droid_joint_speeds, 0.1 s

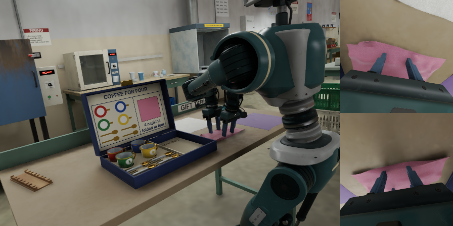R joints 88 34 -124 122 -127 64 -77, 358 -129 23, 22 -1 -98, 2 100 0, 54. L joints 68 -14 -91 50 -104 82 65, 443 -127 23, -9 1 -100, -2 -100 -1, 54. Torso joints 422. Base. Camera -372 860 449, 74 -63 -24, -66 -75 -10

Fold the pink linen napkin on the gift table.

[-0.07, -0.02, -0.02, -0.06, -0.07, -0.03, 0.02, 0.51, -0.05, -0.03, -0.03, -0.08, -0.02, -0.06, -0.04, 0.51, 0.000, 0.000, 0.000, 0.00]
